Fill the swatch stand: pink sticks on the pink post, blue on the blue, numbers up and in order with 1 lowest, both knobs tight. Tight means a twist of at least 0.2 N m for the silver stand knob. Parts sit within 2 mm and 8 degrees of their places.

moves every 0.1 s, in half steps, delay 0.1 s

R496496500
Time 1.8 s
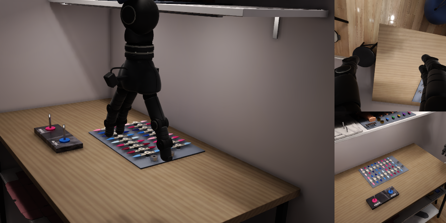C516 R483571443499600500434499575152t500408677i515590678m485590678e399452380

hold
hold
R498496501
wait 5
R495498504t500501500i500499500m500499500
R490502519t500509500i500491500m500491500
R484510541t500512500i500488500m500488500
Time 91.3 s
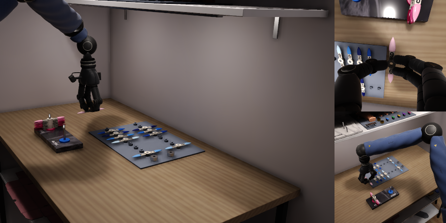C516 R418607614505600496440506580009t500484659i515515660m485515660e398485514

R392474461
R394480460
R397492461499498503500t500504498
R404504462m500497499
R425514473
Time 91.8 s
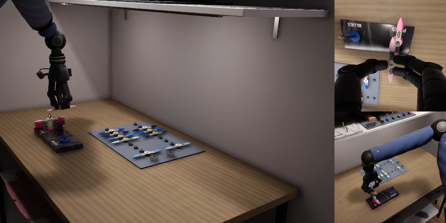C516 R394605604505600496439506579009t500484659i515515660m485515660e397481503

R450518483i500497499
R476512492
R490502495499500503500
hold
hold
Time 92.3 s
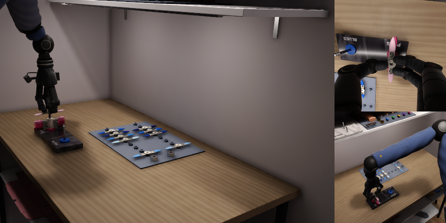C516 R388608602504600495439506579009t500484659i515515660m485516660e397482503

R497498499497500499500
R497500499494500496500
hold
R496500500497500499500
R497506499
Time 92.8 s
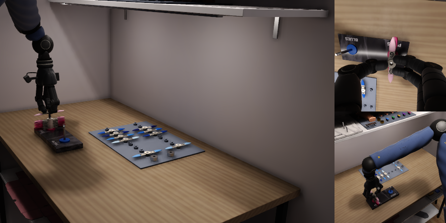C516 R388608602505600492439510579009t500484659i515515660m485516660e396481506

R499512498
hold
R497500499
hold
hold
R497500499
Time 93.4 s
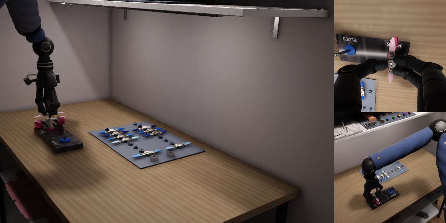C516 R388610602505600492439510579009t500484659i515515660m485516660e396482507

R497504499
R497510499
R499514498
R499510498
Rt500503498m500498499
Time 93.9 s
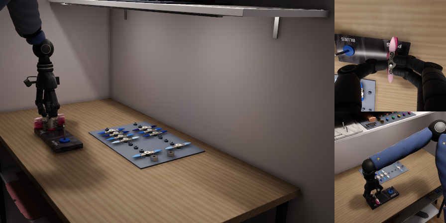C516 R388612602505600492439509579009t500484658i515515660m485515660e397482508

hold
Ri500498499
R497500499
hold
R497496499500502500500t500502499i500499499m500499499
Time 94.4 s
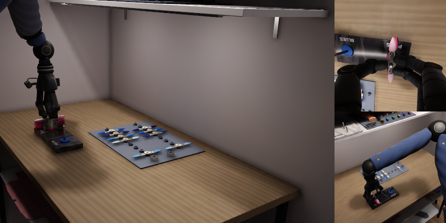C516 R388613602505600492439510579009t500484658i515515660m485515660e397483508

R497496499500504500500t500499500i500499500m500499500
R497496499502506499500t500498500i500501500m500502500
Rt500497500i500503500m500503500
R497484499t500496500i500505500m500505500
R497466499t500496500i500505500m500504500
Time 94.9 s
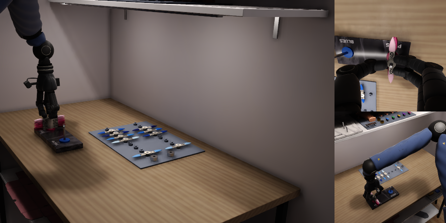C516 R388613602505600493442509581014t500481658i515517660m485518660e397483507

R516456502i500504500m500503500
R550462508
R582480513
R603500516
R610514517
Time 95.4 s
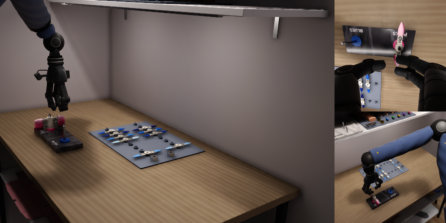C516 R403606605504600493441509581020t500478658i515521660m485521660e397482506

R610522517499500498500
R605530517
R603540516
R603544516
R605540517
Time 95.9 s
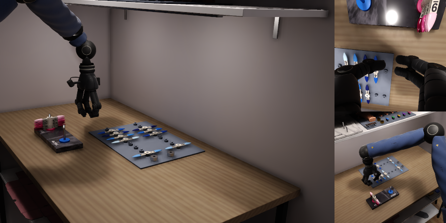C516 R431615610504600492441509581020t500478658i515521660m485521660e400489515

R608526518
R610514517501502497500
R610504517
R612502518
R611504519500500496500
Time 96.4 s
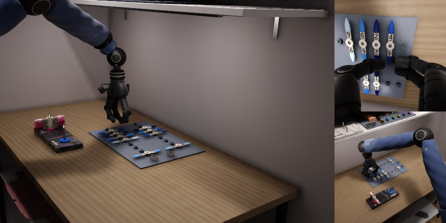C516 R460620615504600492442509581020t500478658i515521660m485521660e402497529

R605508517
R587512513
R562516510
R534518506
R513518501
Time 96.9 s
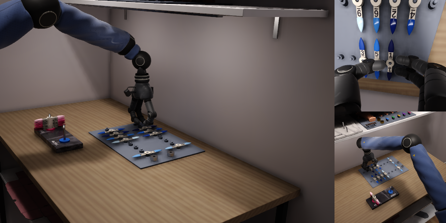C516 R481624618505600492443509581020t500478658i515521660m485521660e402507542

R500512500
hold
hold
hold
R497500497t500506501i500495500m500495500
R497502497
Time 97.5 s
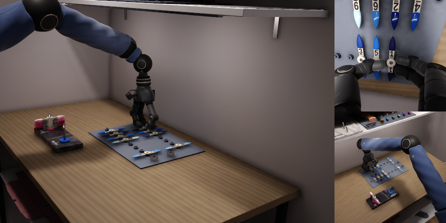C516 R481627618505600492443510581019t500479658i515521660m485520660e403508542

Ri500495500m500495500
Rt500499500i500499500m500499500
Rt500501498i500498499m500498499
Rt500502498i500498499
Rm500498499
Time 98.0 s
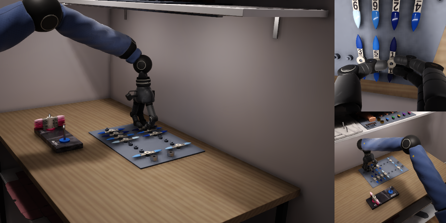C516 R481627618505600492443510581010t500483658i515516660m485516660e403508542

Rt500503499i500497499m500497499
R497492499t500504499
R497486499t500504498i500496498m500496498
R497478499t500505497
R495472498t500506497i500495498m500495498
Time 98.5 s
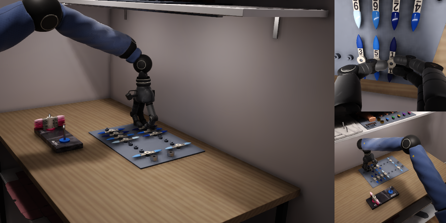C516 R481626618505600492443510581009t500484658i515516660m485516660e402507542

R483468489
R468468478
R444466462
R422468449
R411468442
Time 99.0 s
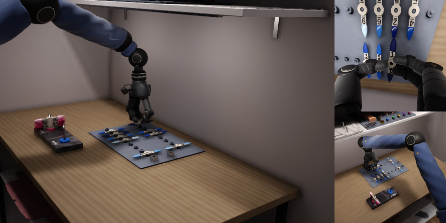C516 R471618611506600492442510581009t500484659i515516660m485516660e402498528

R408470439501498502500t500505497i500496498
R408470441m500496498
R408470439499498503500
R406470440
R406470440
